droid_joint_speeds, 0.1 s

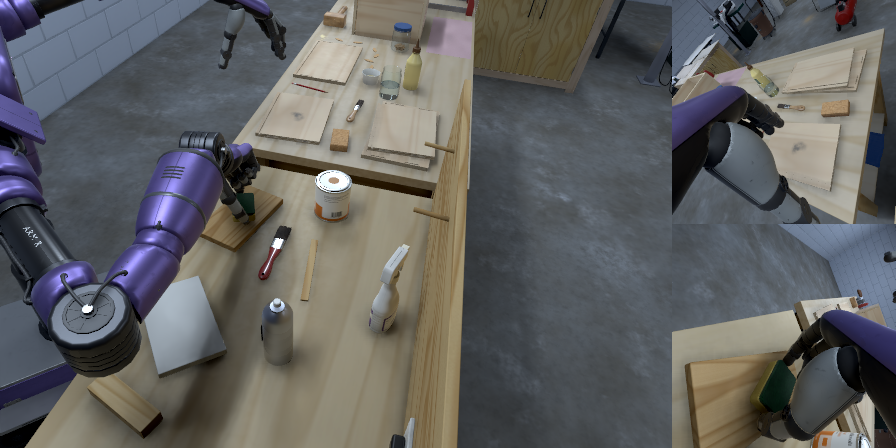R joints 49 79 -44 136 80 -54 -25, 583 -376 57, 33 -10 -94, 31 95 0, 68, tips 27 17 218, 27 146 219, 10 76 129, -17 70 116, -37 68 104. L joints 105 14 -75 91 64 -98 72, 803 -10 309, 0 0 -100, -100 0 0, 168, tips 26 19 216, 37 -182 218, 7 -183 219, -22 -184 213, -49 -181 180. Torso joints 395. Camera 211 -1388 956, 43 60 -68, 85 -53 7

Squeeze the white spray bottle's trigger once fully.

[0.26, -0.01, 0.20, -0.02, 0.37, -0.30, -0.02, 0.58, 0.000, 0.000, 0.000, 0.000, 0.000, 0.000, 0.000, 0.000, 0.000, 0.000, 0.000, 0.000, 0.000, 0.000, 0.000, 0.00, -0.01, 0.00, -0.01, 0.00, 0.00, 0.00, 0.00, 0.000, 0.000, 0.000, 0.000, 0.000, 0.000, 0.000, 0.000, 0.000, 0.000, 0.000, 0.000, 0.000, 0.000, 0.000, 0.000]
